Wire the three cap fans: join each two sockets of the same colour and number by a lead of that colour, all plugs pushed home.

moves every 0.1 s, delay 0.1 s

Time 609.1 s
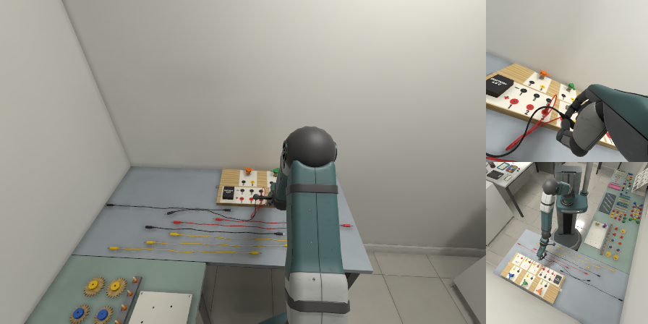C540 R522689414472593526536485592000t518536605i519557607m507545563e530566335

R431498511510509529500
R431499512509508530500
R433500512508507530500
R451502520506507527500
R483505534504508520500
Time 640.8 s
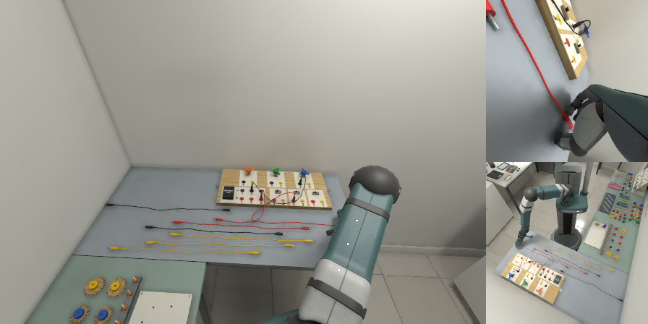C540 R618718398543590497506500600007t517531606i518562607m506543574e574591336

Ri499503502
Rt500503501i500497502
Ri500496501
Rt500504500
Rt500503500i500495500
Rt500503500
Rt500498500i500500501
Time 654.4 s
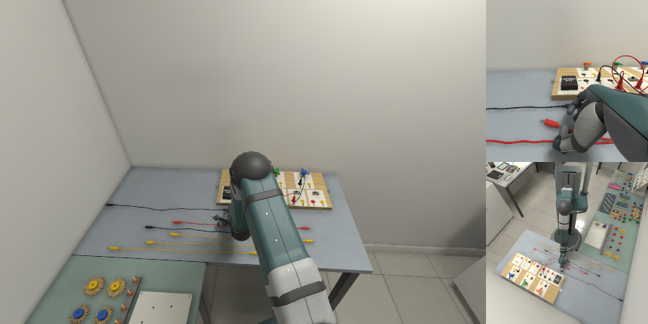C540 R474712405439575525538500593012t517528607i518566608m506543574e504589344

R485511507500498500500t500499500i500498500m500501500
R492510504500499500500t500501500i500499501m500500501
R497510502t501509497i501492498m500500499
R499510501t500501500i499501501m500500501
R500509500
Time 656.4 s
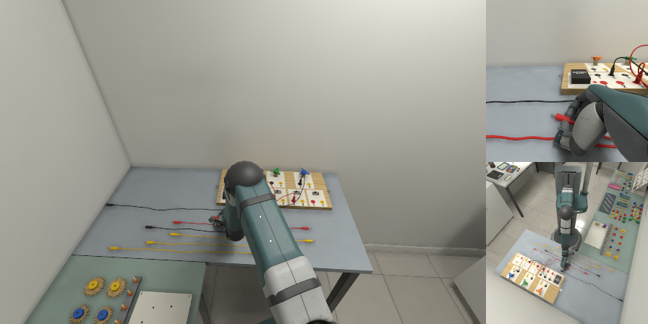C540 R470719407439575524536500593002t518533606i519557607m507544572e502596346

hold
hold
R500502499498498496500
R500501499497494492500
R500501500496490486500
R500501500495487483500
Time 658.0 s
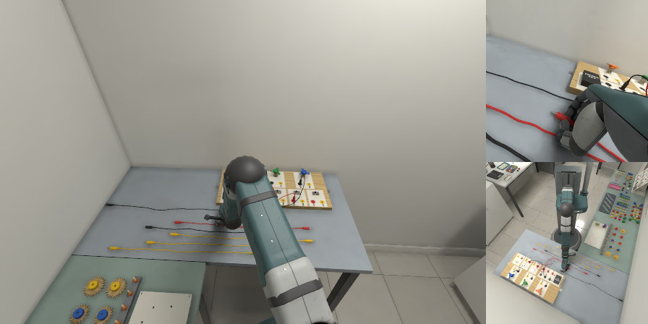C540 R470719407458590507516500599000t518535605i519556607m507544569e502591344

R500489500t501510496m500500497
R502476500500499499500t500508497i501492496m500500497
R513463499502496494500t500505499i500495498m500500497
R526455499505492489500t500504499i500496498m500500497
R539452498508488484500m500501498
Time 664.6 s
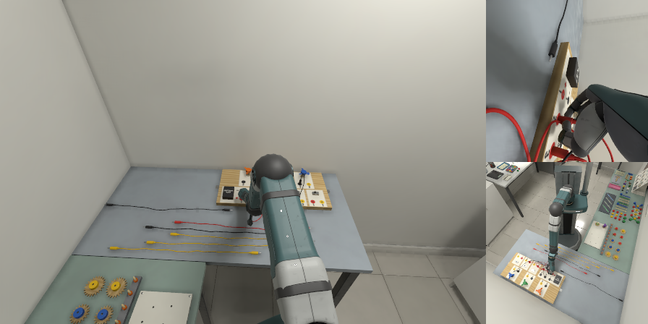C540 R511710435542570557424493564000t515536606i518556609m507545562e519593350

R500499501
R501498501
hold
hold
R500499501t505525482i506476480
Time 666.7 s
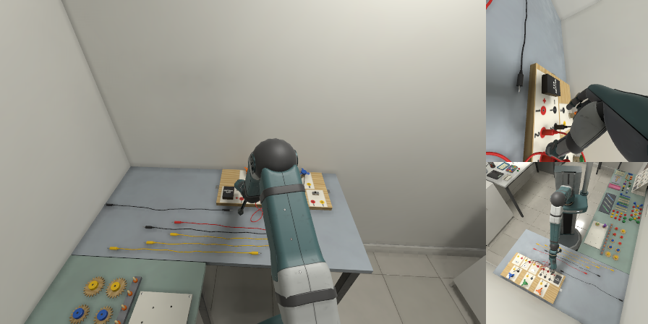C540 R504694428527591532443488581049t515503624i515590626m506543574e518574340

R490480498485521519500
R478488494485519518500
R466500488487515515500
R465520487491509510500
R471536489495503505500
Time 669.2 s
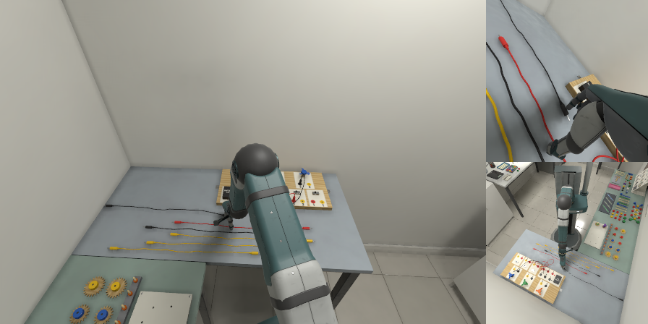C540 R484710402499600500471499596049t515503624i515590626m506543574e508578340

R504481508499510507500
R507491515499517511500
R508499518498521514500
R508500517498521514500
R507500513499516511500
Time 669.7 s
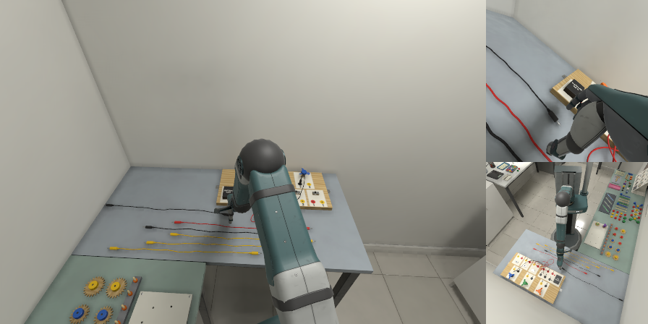C540 R486705408480598500499500600049t515503624i515590626m506543574e511577340

R506500509500511508500
hold
hold
R501500500500500500500
hold
R500500500t501501499i500497497
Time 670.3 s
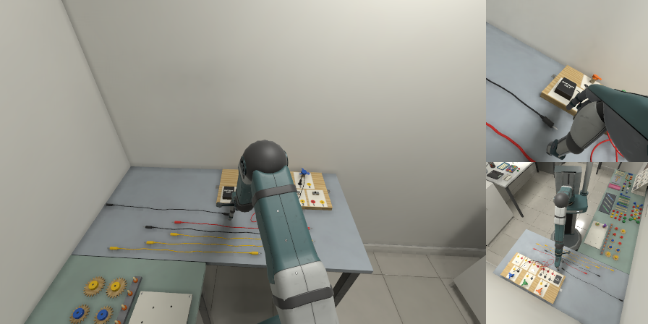C540 R488705411474596502510500600049t515503624i515590626m506543574e512578341

R498502500500501501500t501508493i500489483
R497504501500502502500t501512484i501489482
R495505502501502503500t500510484i501491486
R493506502501503504500t500509488i501491495
R491507503501504505500t501510495i501490499
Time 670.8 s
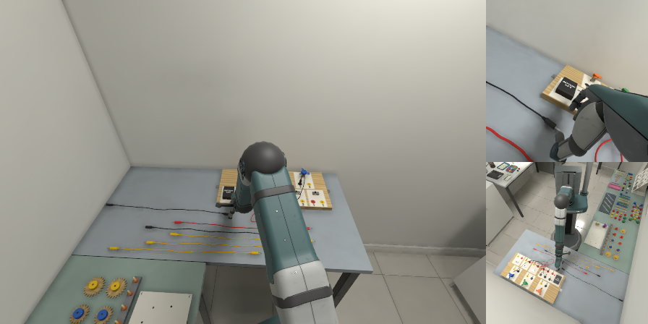C540 R486707411470595504513500599028t516517608i516575608m506543574e511580342

R489508503501504506500t501509498i501489500
R489510503501504506500t501510499i500495500
R491510503501504506500t500504500i500501500
R493510502501504505500t500501499i501494498m500500499
R494509501501503504500t500498500i500498500m500501500
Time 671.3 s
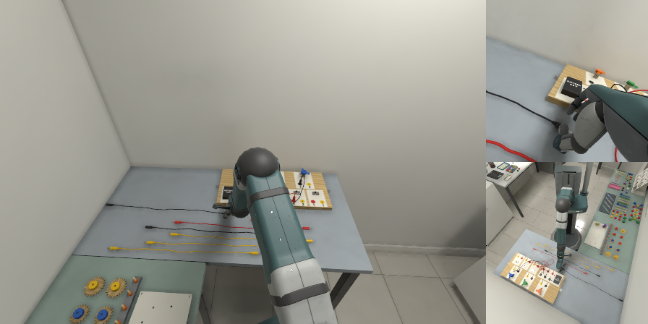C540 R480712413461592508520500598012t517528606i517567607m506543574e509586344

R496509501t500501500
R498509501t500504499i500497499
R499509501t502514495i503487494m500500498
R500509500t501503499i501496499m500499500
R500508499t500498502i499504502m500500501
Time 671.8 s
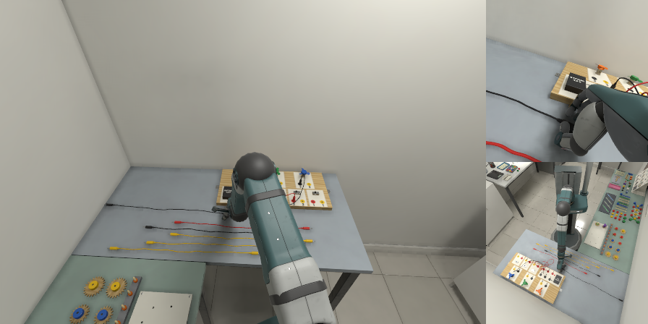C540 R479717413459591509522500598000t518536603i520556604m506544573e507590345

R500506500
R500506500
R500505500
hold
R500504499
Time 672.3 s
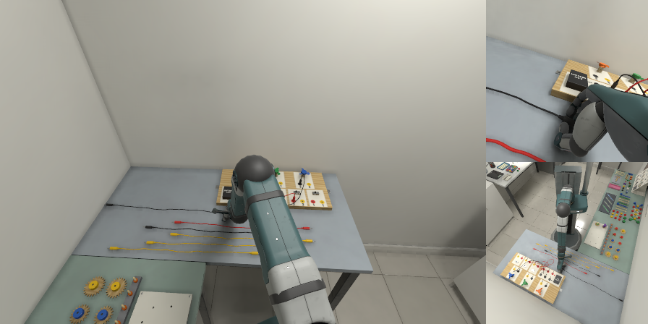C540 R479719414459591509522500598009t518530606i518564608m506544573e507592346

hold
Rt500499500m500499501
Rt500504500i501496500
Rt500505500i501495500m500500501
hold
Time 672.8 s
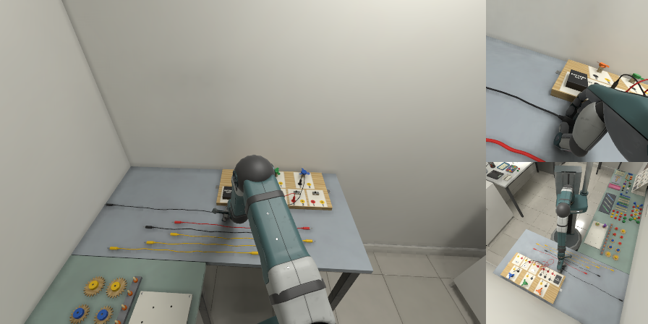C540 R479719414459591509521500598005t518532606i518561608m506543573e507592346

R500503499i500495500
Rt499497500i500495500
Ri500495500
Rt500499500i500500499
Rm500500499
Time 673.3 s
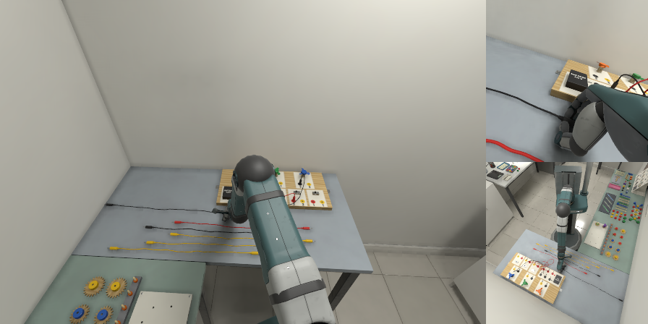C540 R479719414459591509522500598003t518531606i519556608m506544573e507592346

Rt500502500i500501500m500500498
Ri500499500m500500498
Rm500500498
hold
hold
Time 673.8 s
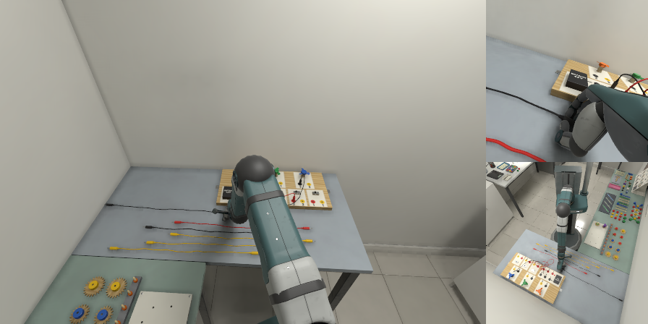C540 R479719414459591509522500598002t518533606i519557607m506544571e507592346

R500502499500497497500
R500502500499493493500
R499502500499487488500
R499501500499482484500
R499501500500478481500
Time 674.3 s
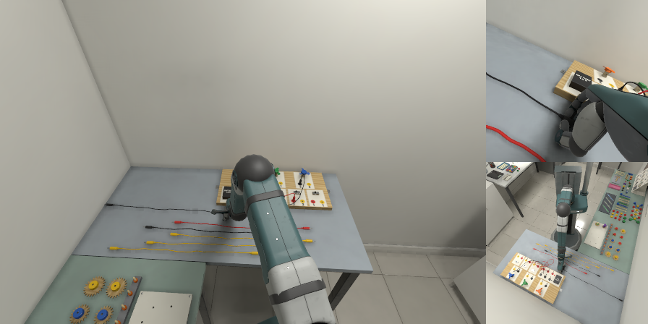C540 R479719414473596503505498600002t519533605i519557607m506544570e507591346

R499501500500475479500
R499500500503473479500
R499500500505473480500
R499500500507473481500
R499501500508473482500
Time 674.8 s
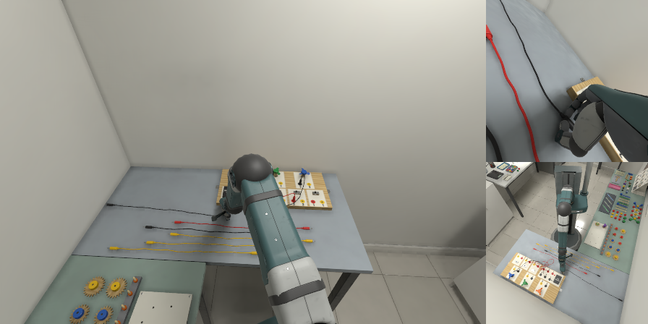C540 R480719414507600505459498591002t518533606i519557607m506544570e505590345

R499501500510474482500
R499501499513475483500
R499501499514477484500
R499501499513480486500
R500502499510486489500
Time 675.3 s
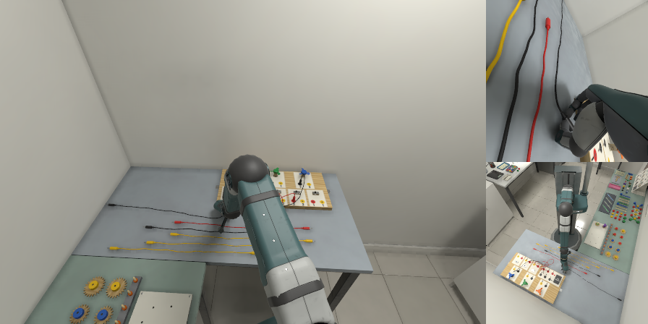C540 R481718415527590534424499565002t518533606i519557607m506544570e503591344

R500502499507491493500
R500502500503495496500
hold
hold
Rt499501500i500498500
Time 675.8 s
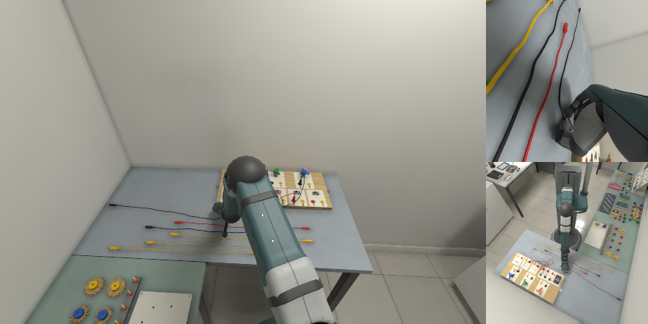C540 R481718415530586542419500558002t518533606i519557607m506544570e503591344

Rt500505498i501495498m500500499
Rt501508496i502492496m500500497
R501500499t501510495i502491495
R501490499i502490495m500500497
R504478499500501501500t501510496m500500497
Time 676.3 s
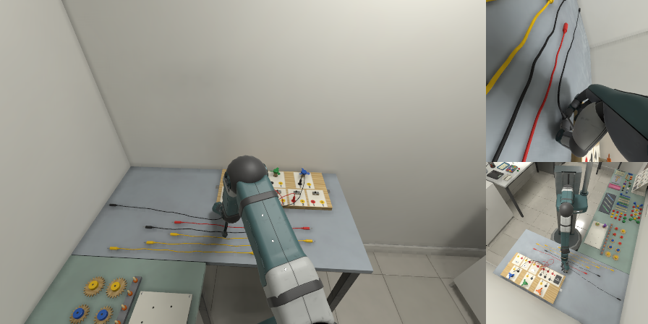C540 R481717415530586541419500558000t518535605i520556607m506544567e503590344

R520470497500507503500t501506498i500493497m500500497
R540470494499513506500t501503499i499496498m500500497
R557476492498519509500
R566481491498522511500t501505498i500495497m500501498
R570484490499524511500t501506497i501493496
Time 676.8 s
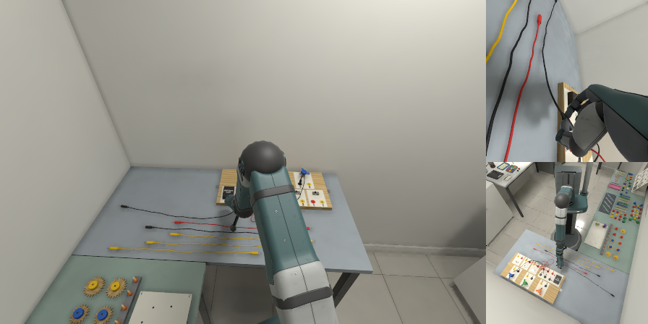C540 R501704411529590532436493577001t518534606i519556608m506544563e515576340

R572484490500525511500t501507496
R573484489500526511500t501509496i502492496
R572484489500526511500t501510495i502491495
R569484490501526513500i501490494
R558484493503526515500t501511495i501489494
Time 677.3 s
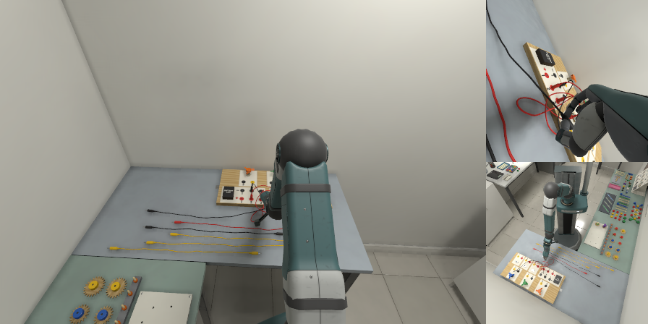C540 R536695405520596521479483596001t518535606i520556608m506545563e533567336

R517487501504521519500
R473490510504516523500
R443494515504511526500t501509496i502491495
R433495517503509526500t501510495i502490494
R430495517502509527500t501511495
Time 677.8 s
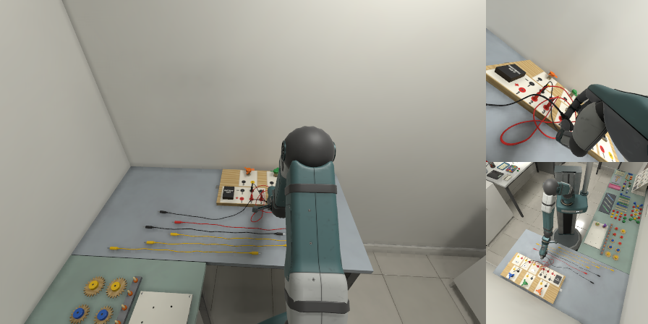C540 R523691410487596525516477596001t518535606i519556608m506545563e529566335

R428495517501509528500
R427495517500509528500
R428496519499509528500
R438497525498510527500
R453500533497510524500
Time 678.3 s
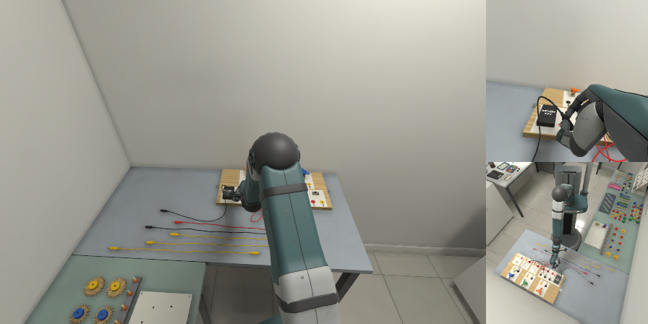C540 R486688421447579530540492591000t518535606i519556608m506545563e514572338

R485504542498510515500
R516508549500509507500
R535510551501509502500
R538513548500508500500
R531519537500506499500
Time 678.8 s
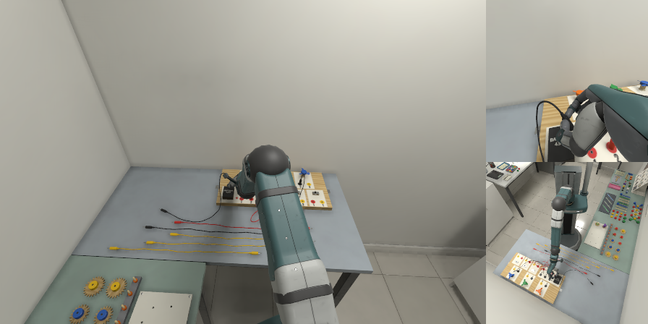C540 R489692444441572537554501584000t518535606i519556608m506545563e516587346

R522526523
R513528511501502499500
R507525504
R504515501t501507497i501492496
Rt501504498i501495497
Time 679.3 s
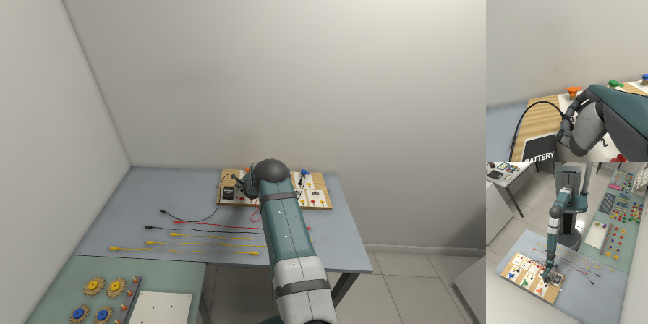C540 R495703451443572539557500582001t518535606i519556608m506545563e518599351

hold
R501500499
Rt501505498
hold
hold
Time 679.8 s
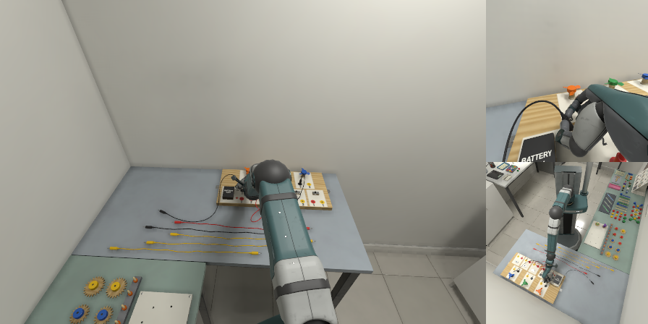C540 R495704451443572539557500582001t518534606i519556608m506545563e519599351

hold
R502503500504501502500
R503506500508502503500
R502507500507501503500i501494497
R500506500i501495497
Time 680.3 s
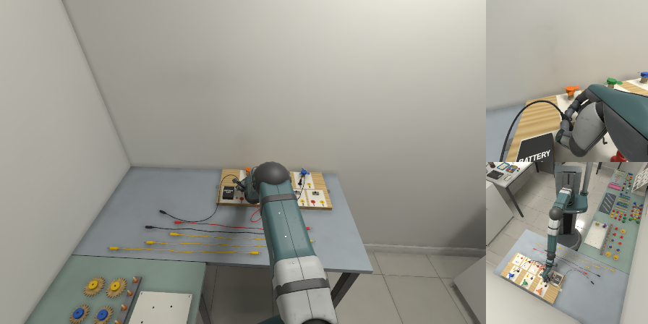C540 R496705451442567546558495581001t518534606i519556608m506545563e519602351

R500505500
R500505499500500500500
R501505499
R501504499
R501503499t500506497i501494497
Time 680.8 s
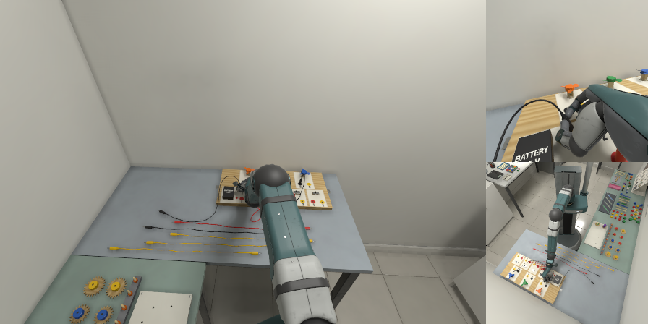C540 R497707451442567546558495581001t518534606i519556608m506545563e519604352

R501502498499500499500t500507497i501493497
R502501497498499498500t500508496i502492496
R503501497498499497500t500510495i502491495
R504501496497498496500t500511495i502490495
R504501496497498495500t500512494i501489494
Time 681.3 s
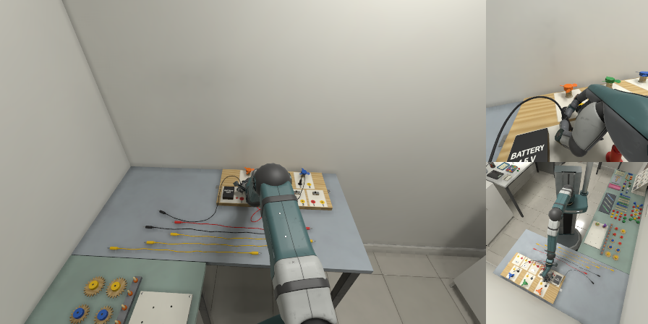C540 R498707450444570544557494582002t519534607i520556608m506545563e520602352

R503501497495496493500
R503501498493494489500
R503501499492491486500
R502501499492489485500
R501502499495492490500
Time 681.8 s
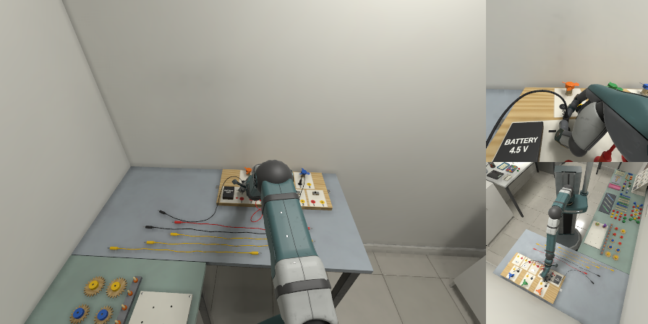C540 R500708449454584529545494589002t520534607i519556608m506545563e520599351

R500504500
hold
hold
hold
hold
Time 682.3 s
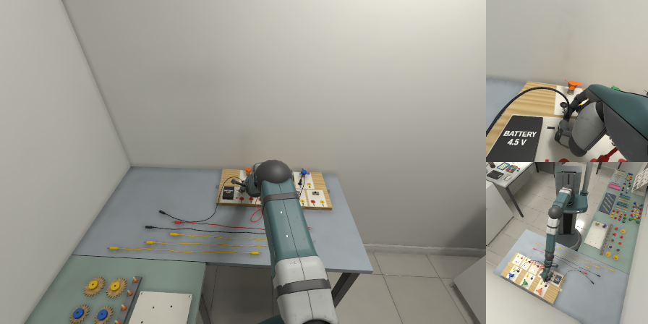C540 R500708448457586526542494590002t520534607i519556608m506545563e520599351

Rt501520488i503483488m500500501
Rt502527481i505476481
R500503500t502529479i505475479
R500505500i506475479
R500508499m500500499
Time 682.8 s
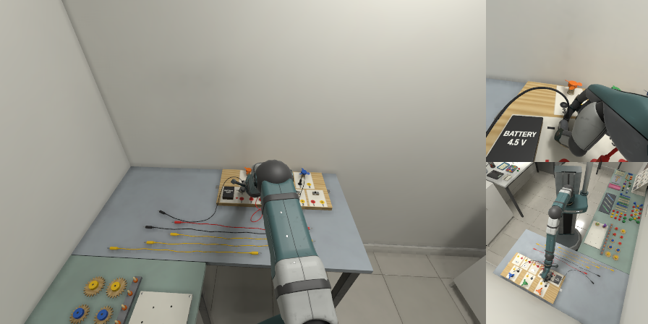C540 R499709449457586526542494590002t520534607i519556608m506545564e520600351

R500510499
R500512499
R500513498
R500514498
R499513498
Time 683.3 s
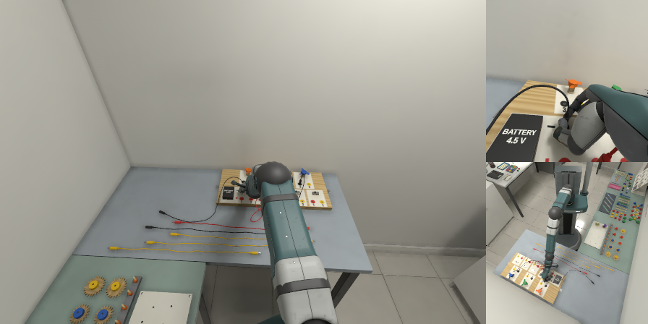C540 R499711449456586527542493590000t523535607i519555607m506545563e520602352

R499510499
hold
hold
R499505499t499515491i503486492
R499501498t499500500i500499500
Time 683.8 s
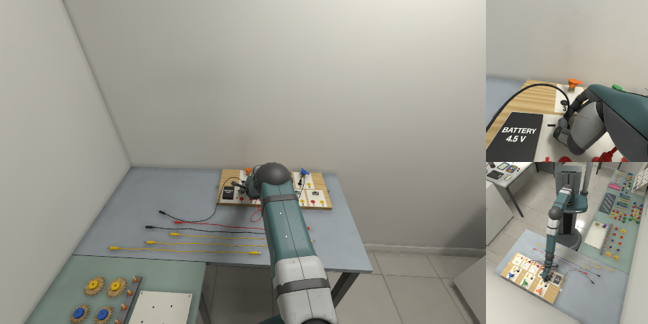C540 R500711449457586527542493590000t523535607i519555607m506545563e520602352

R499500498t500498500i500502500
R499501499499499499500t500496500i499504500
R499500500498497497500t499492501i499509500m500499503
R499498501497495494500t496493501i499509500m500499507
R499496501495490489500t496498499i500506500m500498507
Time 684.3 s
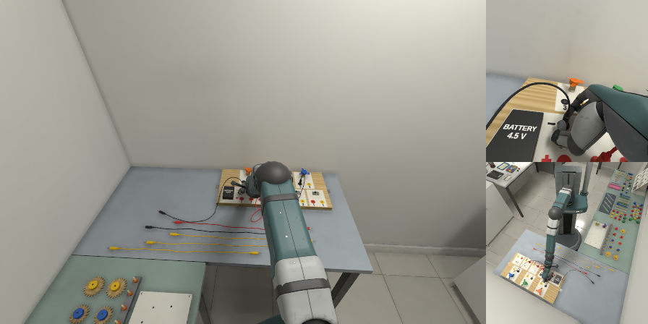C540 R499711448460589523538494592012t522527608i518564608m506544565e520601351

R499496500494486485500t497501499i500502500m500499507
R499496501495482482500t498502499i500499500m500500505
R499496501496479480500m500501504
R499496501498477479500
R499497501500476480500
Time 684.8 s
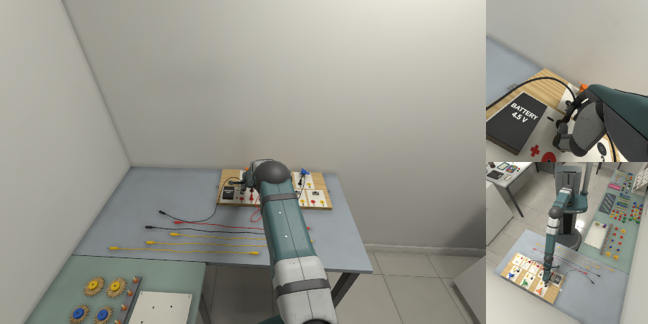C540 R500709448486599507504494600011t518528607i518565608m506544574e519600351

R499499500501476480500
R499500500503476481500
R499501500504479483500
R499501500505482485500
R499501500504486489500
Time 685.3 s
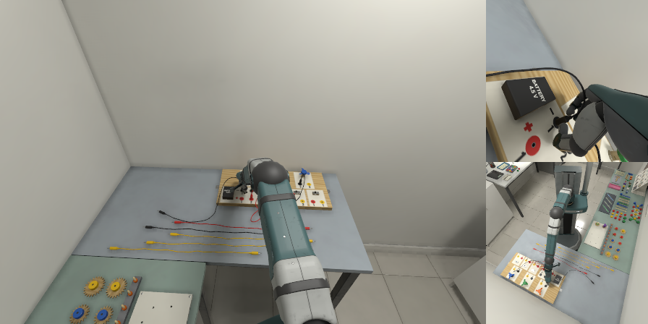C540 R501709448515598512463494593011t518528607i518565608m506544574e517600351

R499500500503491493500
R500500500502496497500
hold
R500500500500500500500
hold
R499498500t499494500i499506500m499500501
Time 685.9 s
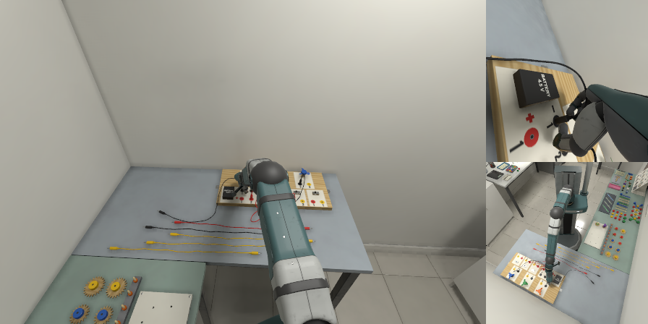C540 R501709448520596517455494589011t518528607i518565608m506544574e517600351

R498489498t497485503i497515503
R494477496
R489465493498503504500
R482458491495509509500
R471457487492516516500i500501500
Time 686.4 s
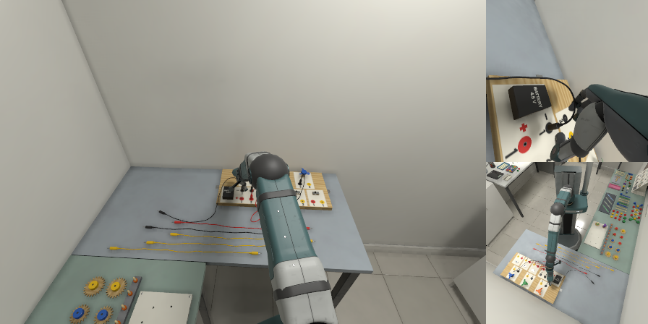C540 R496696446515598513460494592033t515514610i515580611m506544575e516589347

R459463482492520521500m501500499
R446478477495521524500
R438494472499519526500
R434503470500517527500
R433504469500516528500
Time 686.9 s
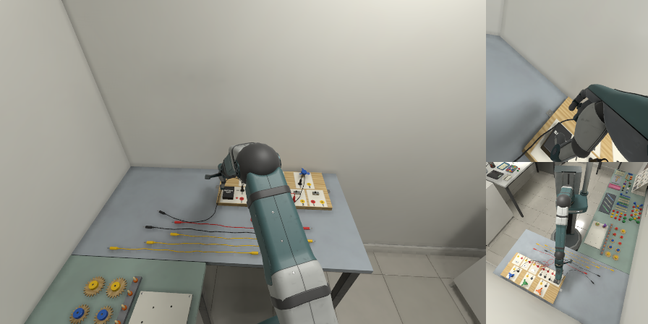C540 R468686433475597507496491600033t515514609i515580611m506544574e506579340

R432506469499514529500
R434509470498512528500
R438518472497508523500
R443526475497503517500
R451535479498499510500
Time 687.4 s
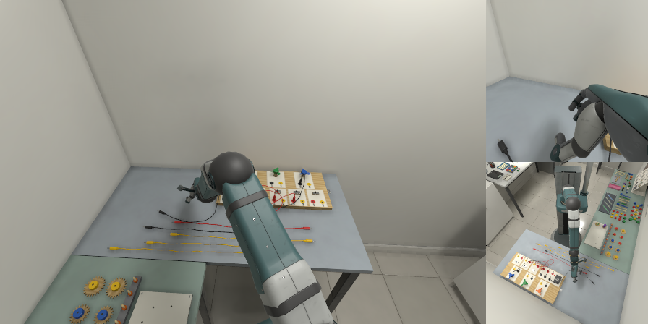C540 R434693419439578511516498599033t515514609i515580611m506544574e491585336

R459539483499496505500
R469535487500496502500
R478526490500497501500
R489514495500498500500
hold
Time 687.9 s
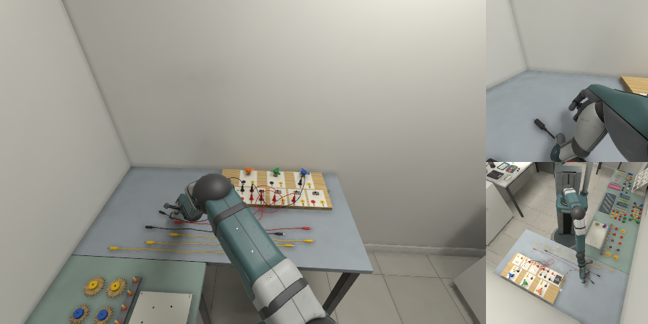C540 R419708412435575507511500599033t515514609i515580611m506544574e483600337

hold
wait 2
R495502501t501504497i501495497
R488504502500499500500t502511497i502489497
R480507503500498500500t502512498i502489498
R476509504500497500500t501510499i501489500
